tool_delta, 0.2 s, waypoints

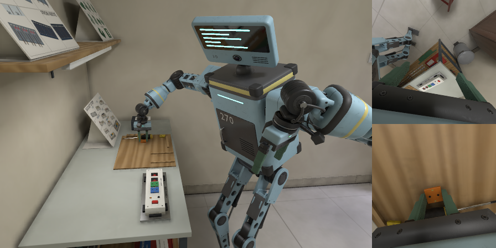R -273 689 1528, 0 100 0, -99 0 -14, 36. L 242 352 639, -17 97 19, -74 0 -67, 110. Base. Camera 715, 1 35 94, 100 -2 0

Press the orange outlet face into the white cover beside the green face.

R500500490500500500490 L500500500 B500500500
